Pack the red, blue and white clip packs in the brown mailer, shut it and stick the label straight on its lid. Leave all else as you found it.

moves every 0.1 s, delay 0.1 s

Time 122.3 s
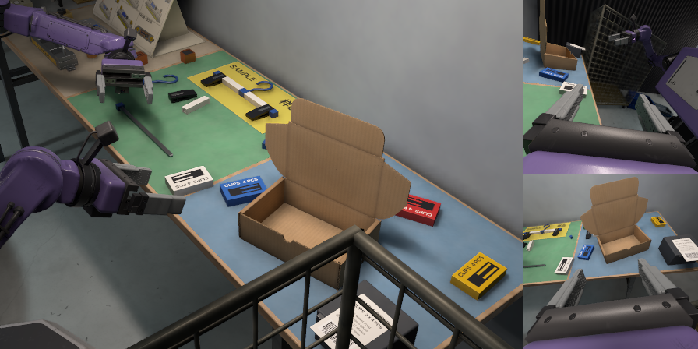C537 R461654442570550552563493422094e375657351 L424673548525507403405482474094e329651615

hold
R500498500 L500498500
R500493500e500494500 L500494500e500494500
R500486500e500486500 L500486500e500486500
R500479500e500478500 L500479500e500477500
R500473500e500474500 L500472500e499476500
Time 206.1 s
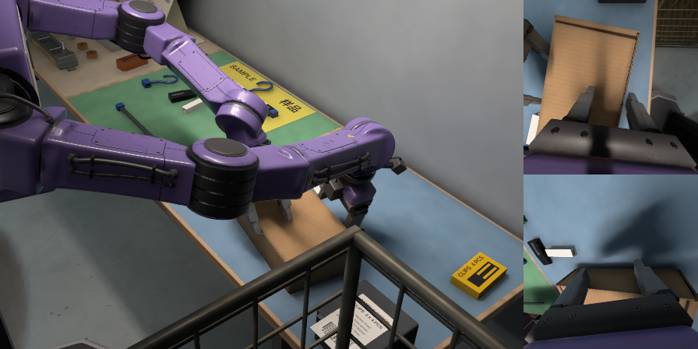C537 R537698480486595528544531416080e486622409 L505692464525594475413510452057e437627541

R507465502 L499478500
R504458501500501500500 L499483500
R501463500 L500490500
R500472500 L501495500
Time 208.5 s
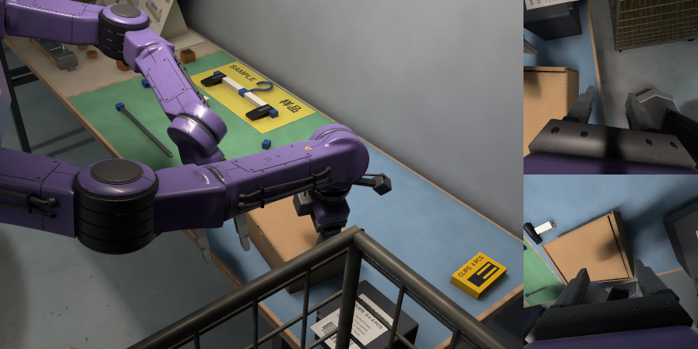C537 R522680447491595530528531409080e459613384 L485684436520593470406510468057e433624526

hold
hold
R499499497499498498460 L502498504499498500460
R499500495498496495460 L506497511498494499460
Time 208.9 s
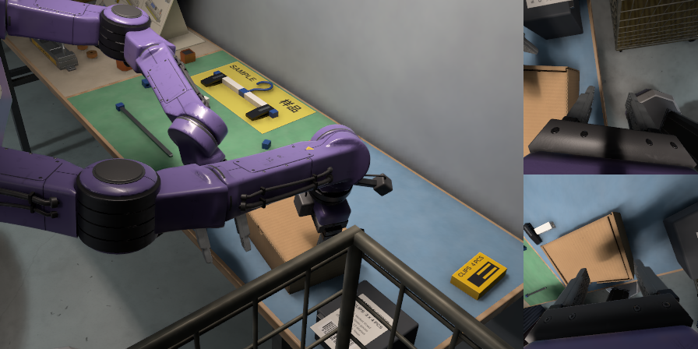C537 R522680447491595530528531409080e459613384 L485684437520593471406510467057e433624526

R499501489497493491460 L513494522497489498460
R497501485496490487489 L517491530496484498476
R496500480495487484500 L521489536495481498500
R495499479494486483500 L523488539494479497500
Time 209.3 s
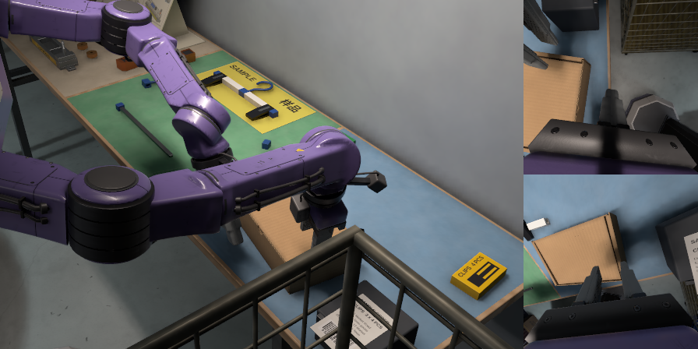C537 R522681443499597526539524411035e458612379 L490682444526592470412510455000e433624531

R496499479494486483500 L524488541494478497500
R496500479494486482500 L524488542495477497500
R496499479494485482500 L524488543495478497500
R496499478494485482500 L523487542494478497500
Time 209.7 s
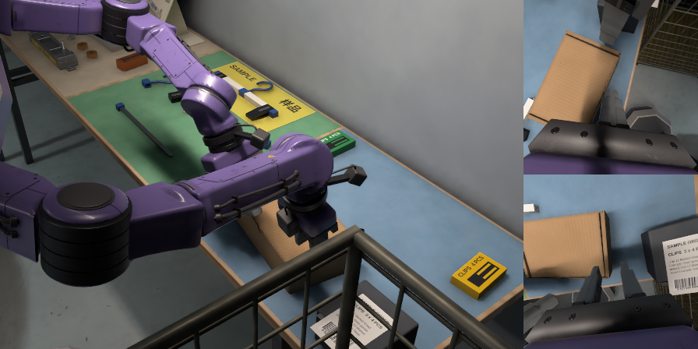C537 R521680436516597521557508418035e454610368 L498678458536589472427509433000e430623541

R496499478494485482500 L524487542494478497500
R497499479494486482500 L523488542494478497500
R496499480494486483500 L524488542495478497500
R496499480494486483500 L524488543495478497500e492502516
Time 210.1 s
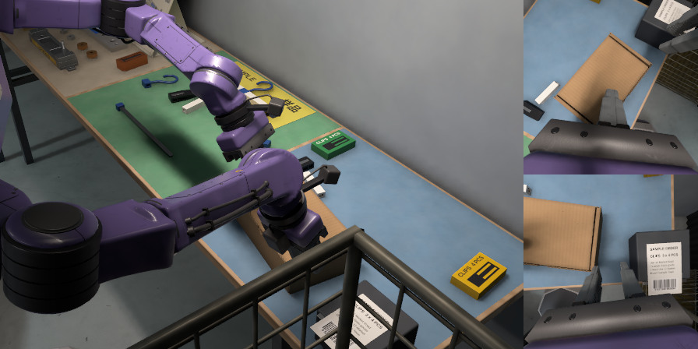C537 R520680428534592518570489429035e448608358 L506673473546586477447506415000e427623549

R496499479494485483500 L523488542495478497500
R497499479494485482500 L521489539495480497500
R497499480494485482500 L516491531496484498500
R497499480494486482500 L512493522497488498500
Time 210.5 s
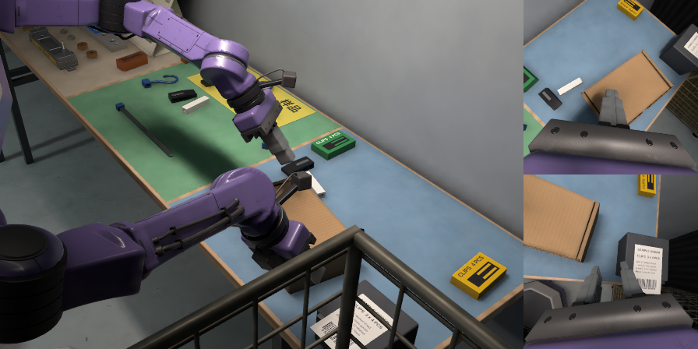C537 R519680421549585519577469444035e441608350 L513670487554583484470502405000e425623554

R497499480495486482500 L506496512
R497499479495486482500 L503498505
R497499480494486482500
R497499480494486482500 L500500500
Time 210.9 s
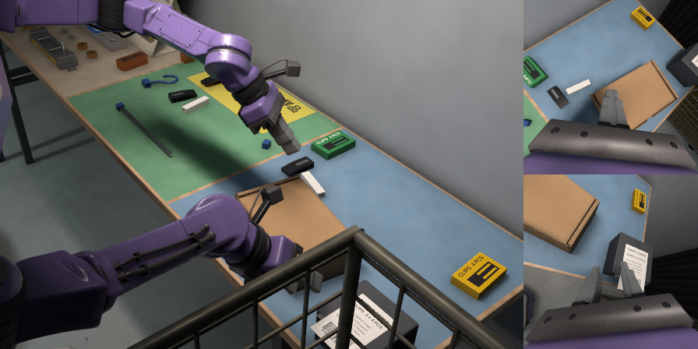C537 R518679414563574524576449460035e433610342 L515668491556582487478500403000e424623556

R497499481494485482500
R498500480494485482500
R498500480494486482500
R499500480494486482500
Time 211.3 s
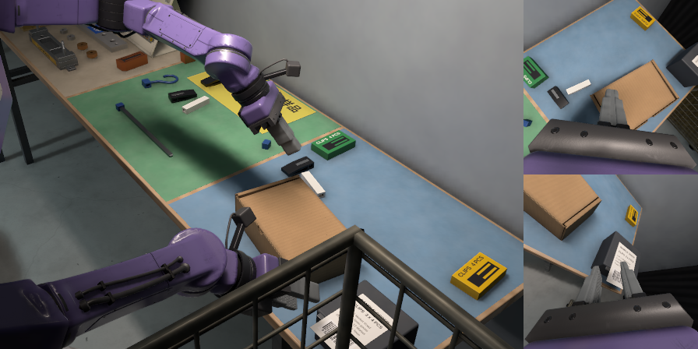C537 R517679408573562531568431477035e424611336 L515668491556582487477500403000e424623556

R499500481494486482500
R500501481494486482500
R500501483495487484500
R500502486496489487500
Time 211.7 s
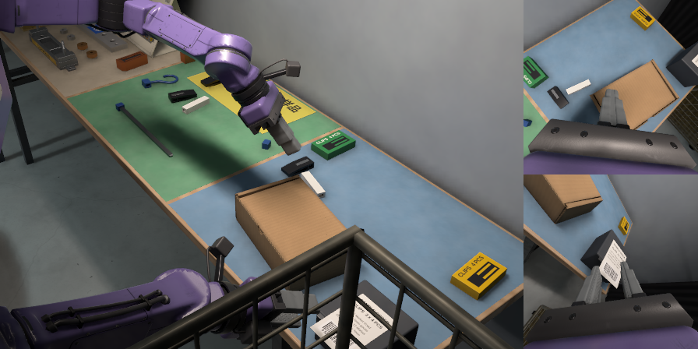C537 R517679402578549538556418490035e417613333 L515668491556582487477500403000e424623556

R500502488496490489500
R501502489496491489500
R502502489496491489500
R502502490497491489500
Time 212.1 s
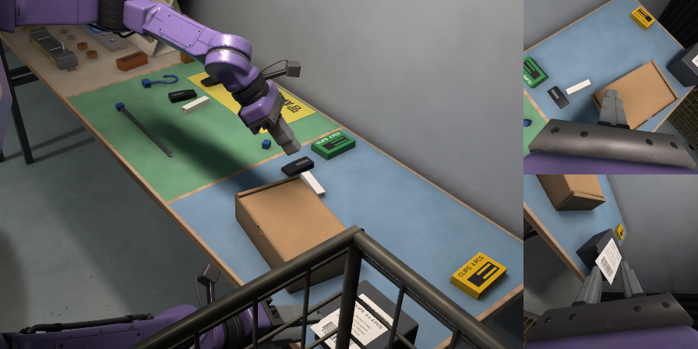C537 R517680397579540546544410501035e414614332 L515668491556582487477500403000e424623556

R503502490496491488500
R504504489496489486500
R504504489496489486500
R503505491496490489500
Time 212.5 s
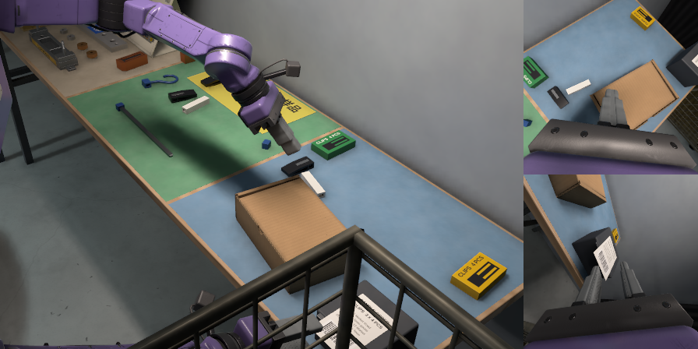C537 R518681393579531553531405509035e414615332 L515668491556582487477500403000e424623556

R501503495497493493500
R501501498498496496500
hold
hold
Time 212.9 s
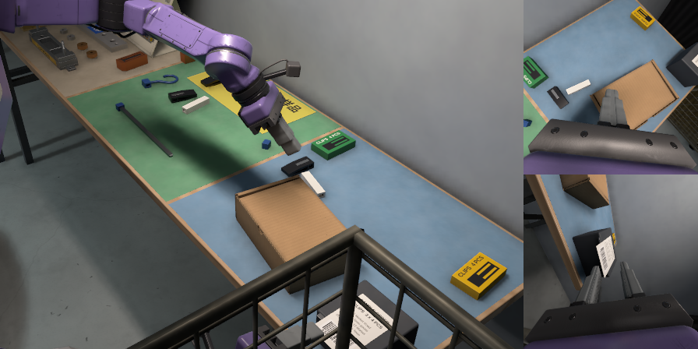C537 R519682391577524559519403515035e416617333 L515668491556582487477500403000e424623556

hold
R503504502
R506508505
R511513510500501500500e511512507
R515514512e513516509
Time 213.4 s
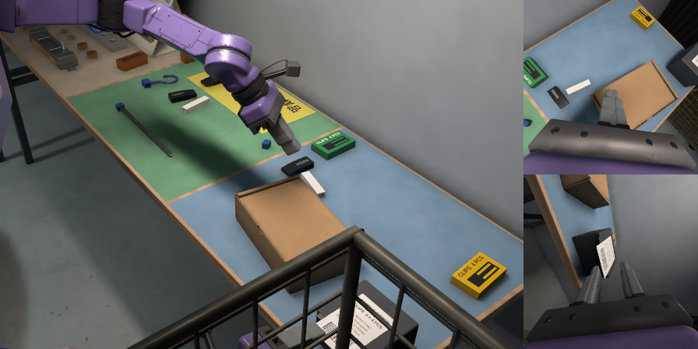C537 R520682391577524560519403515035e417618334 L515668491556582487477500403000e424623556

R517513514e516517511
R517509513
R514505511
R511503508
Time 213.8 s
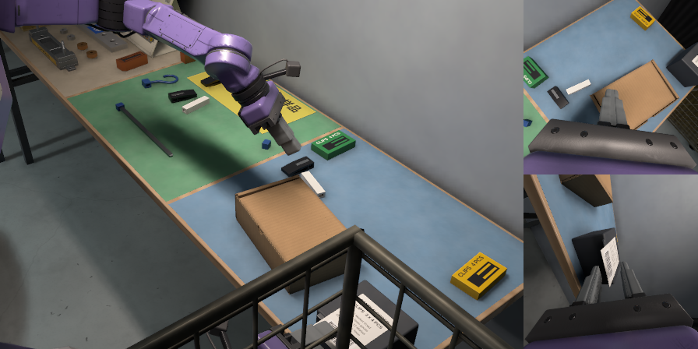C537 R525687396577524559519403515035e422623337 L515668491556582487477500403000e424623556

hold
R503501502
hold
R500500500500500500465
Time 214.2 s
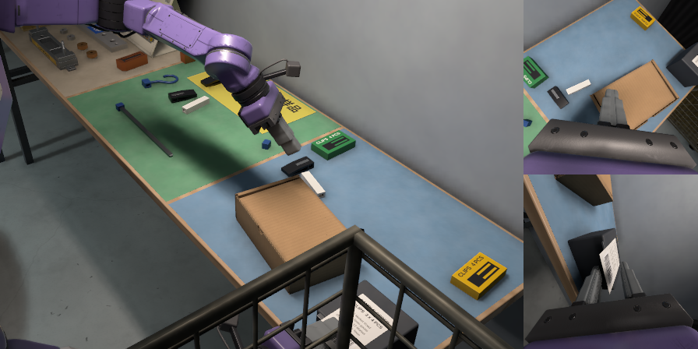C537 R528688398577524559519403515035e425624339 L515668491556582487477500403000e424623556

hold
hold
hold
hold
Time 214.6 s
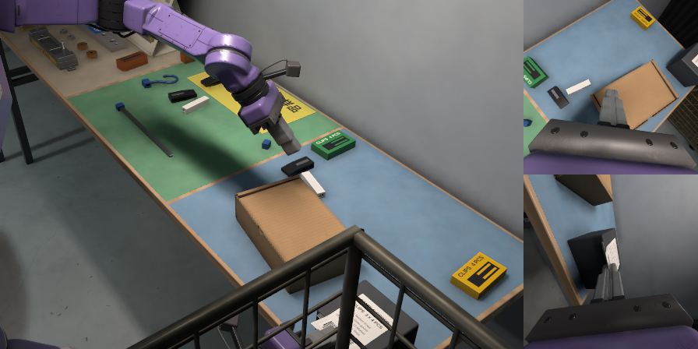C537 R528688398577524559519403515000e425624339 L515668491556582487477500403000e424623556

hold
R499496500
R498490499
R497478499
R494469499
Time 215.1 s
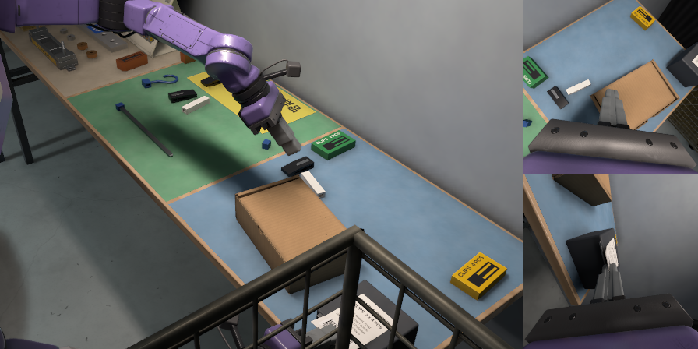C537 R528687398577524559519403515000e424624338 L516669491556582487477500403000e424623556

R492463507500501500500
R490464517
R488470529500502500500
R487476537500503500500
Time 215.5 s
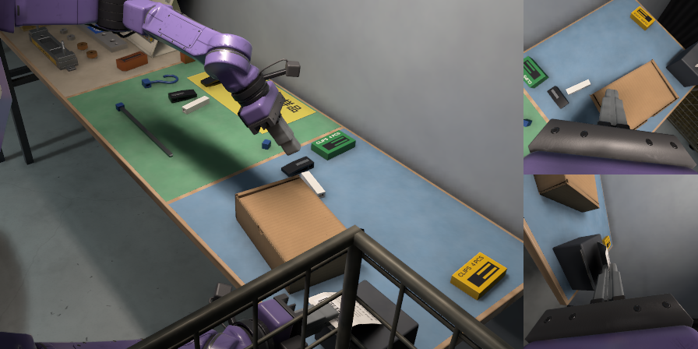C537 R525675400578524558519403515000e420619335 L515668491556582487477500403000e424623556

R485481543501503500500
R485485551501504500500
R484489557500504500500
R484496562499505500500
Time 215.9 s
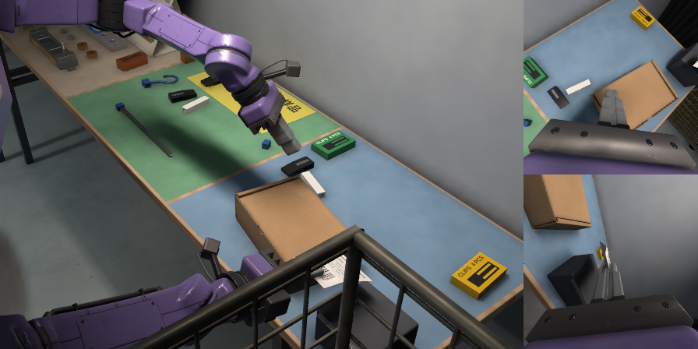C537 R520668415580523555520403512000e419618335 L515668491556582487477500403000e424623556

R484501564499505500500
R484507565499505500500
R485511565499505500500
R486514564500505500500
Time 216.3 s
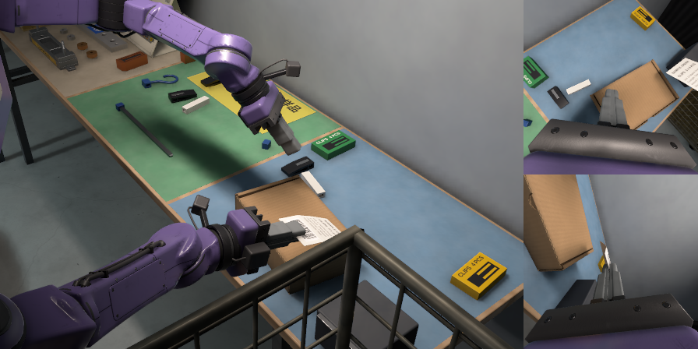C537 R515668437583524550520403512000e429621341 L515668491556582487477500403000e424623556

R487517563500505500500
R489520558500504500500e531527546
R490523550500504500500e523527543
R491524535e513524533
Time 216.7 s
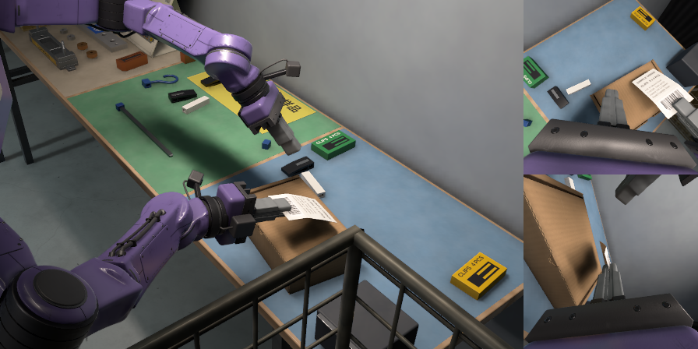C537 R511675458586524545521403511000e442629356 L515668491556582487477500403000e424623556

R492525520e506519522
R494524507
R495520501
R497515499
